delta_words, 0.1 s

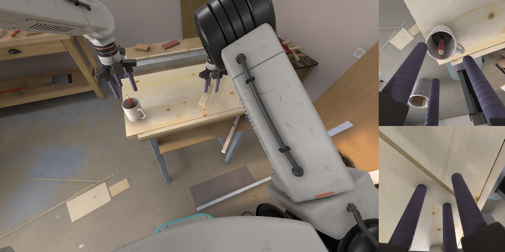R 110 513 629, 0 100 0, 94 0 -34, 49. L -269 407 493, 0 100 0, 99 0 14, 70. Camera 1504, 0 80 60, 100 0 0

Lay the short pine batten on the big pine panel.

R left 35 down 20 near 9 cw 2 close 9 L down 1 tipaway 0
